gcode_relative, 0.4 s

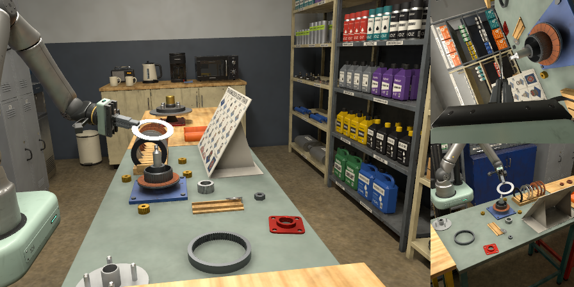R 337 357 1026, 92 -33 -22, -12 30 -95, 3. Base. Camera 474 -727 1247, 10 96 -26, 99 -11 -3

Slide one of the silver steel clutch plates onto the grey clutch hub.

G91 G1 X6.5 Y-30.9 Z-22.8 A-12.6 B-0.6 C2.0 S0.5
